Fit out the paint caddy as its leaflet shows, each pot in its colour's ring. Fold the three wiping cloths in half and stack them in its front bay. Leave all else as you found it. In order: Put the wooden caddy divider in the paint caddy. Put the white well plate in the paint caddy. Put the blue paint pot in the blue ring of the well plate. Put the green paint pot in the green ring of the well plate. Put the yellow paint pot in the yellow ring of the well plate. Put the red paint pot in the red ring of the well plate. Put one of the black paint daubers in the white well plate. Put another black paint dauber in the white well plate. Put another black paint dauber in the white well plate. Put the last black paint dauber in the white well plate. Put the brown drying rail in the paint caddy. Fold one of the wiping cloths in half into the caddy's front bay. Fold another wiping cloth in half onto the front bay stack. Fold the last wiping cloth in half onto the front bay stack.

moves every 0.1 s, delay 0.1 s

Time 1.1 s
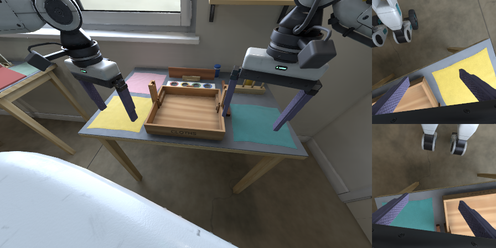C549 R545567312500600500408500539128e598522264 L441577330500600500408500539128e379510287 E523548

hold
E510496
E534487
E567474
E598462
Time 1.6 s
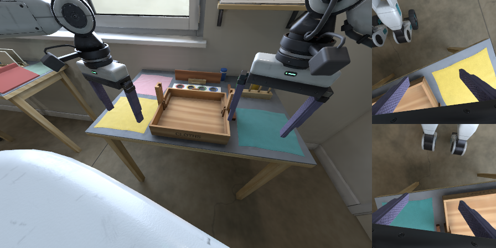C546 R555568305500600500414500551128e602523251 L454577336500600500414500551128e387511301 E530546

E618453
E623451
E612456
E586466
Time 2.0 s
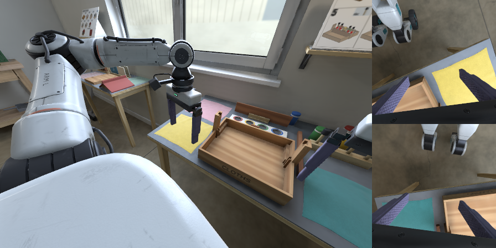C534 R584572266500600500450500587128e598527196 L512582343500600500450500587128e436515345 E560534

E551480
hold
hold
hold
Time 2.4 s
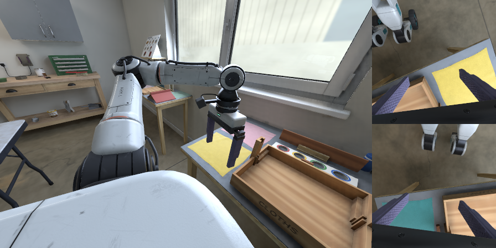C530 R589573250500600500466500594128e591529178 L531583338500600500466500594128e458517354 E570530

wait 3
E498500
E486499
E464497
E436494
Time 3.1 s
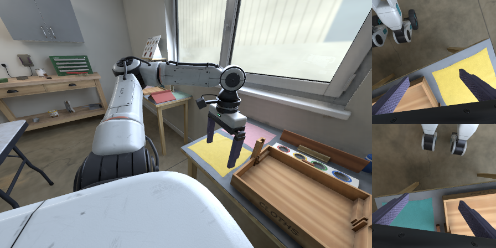C530 R589574253500600500463500593128e592529181 L528583339500600500463500593128e454517353 E568530

E407491
E381488
E360487
E345485
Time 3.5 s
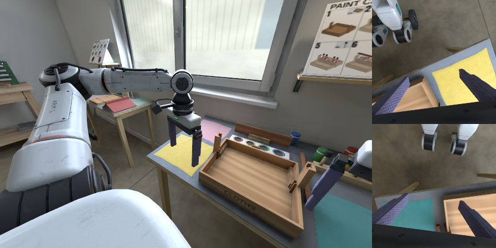C528 R571574287500600500429500570128e603530223 L480584341500600500428500570128e407518323 E544527

E337485
E336484
E341485
E354486
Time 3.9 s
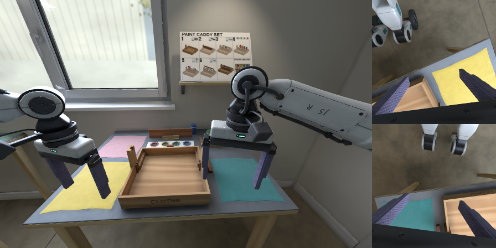C524 R515576319500600500400500506128e581531292 L411586301500600500400500506128e367519239 E503524

E372488
E396490
E424493
E455496
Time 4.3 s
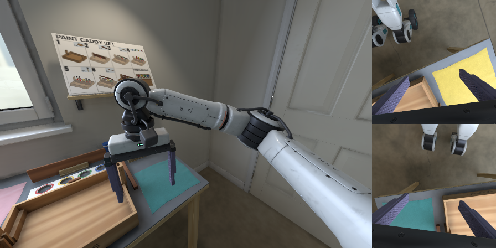C521 R464577313500600500412500453128e535532325 L386587243500600500412500452128e381520168 E471521

hold
hold
hold
hold
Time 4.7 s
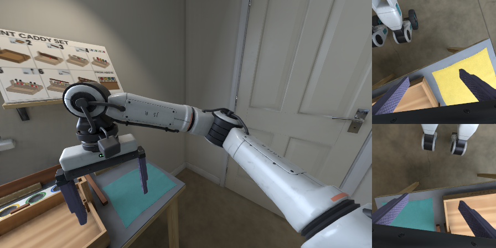C520 R455577309500600500418500443128e524533329 L385587230500600500418500443128e388520155 E465520

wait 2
E502499
E516493
E544480
E578465
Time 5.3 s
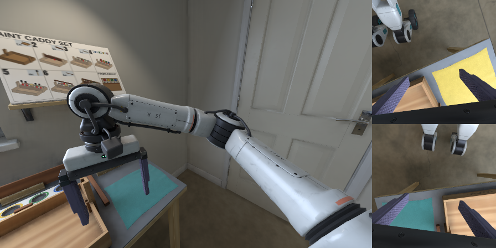C519 R461578312500600500414500449128e531533327 L385588238500600500414500449128e383521163 E469518

E606453
E621446
E619447
E599456
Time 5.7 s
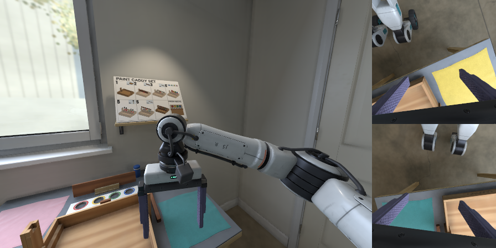C506 R505583321500600500400500495128e574538301 L403593291500600500400500495128e367526225 E497506

E566471
hold
hold
hold
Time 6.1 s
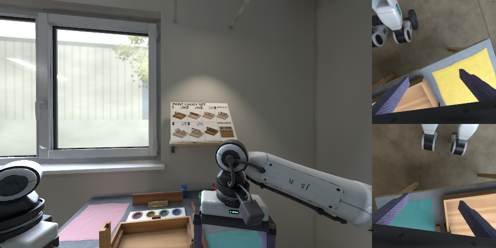C500 R525585317500600500402500518128e588540283 L420595311500600500402500517128e369528256 E510500

hold
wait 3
E501512
E504538
E508571
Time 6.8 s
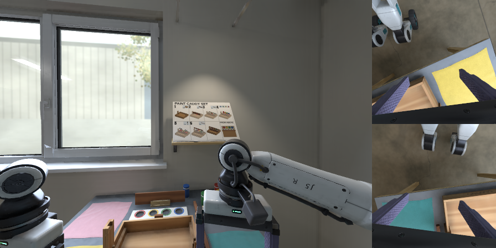C503 R526584317500600500402500519128e589539282 L421594312500600500402500518128e370527257 E510503

E511598
E512609
E511600
E508572
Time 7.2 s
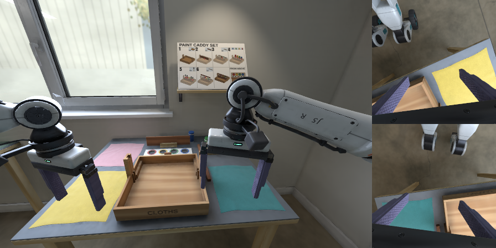C528 R531574315500600500403500523128e591529277 L425584315500600500403500523128e371517263 E513528

hold
hold
hold
hold
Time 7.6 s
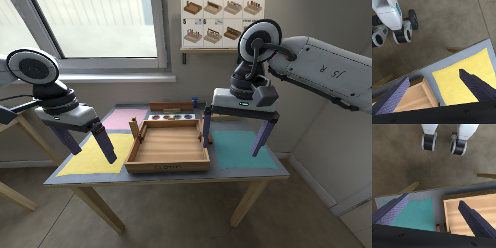C536 R532571316500600500403500525128e592526276 L426581317500600500403500525128e372514265 E514536

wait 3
R500498500 L500498500
R500493500e500493500 L500493500e500493500
R500486500e500485500 L500485500e500485500
R500479500e500480500 L500479500e500480500
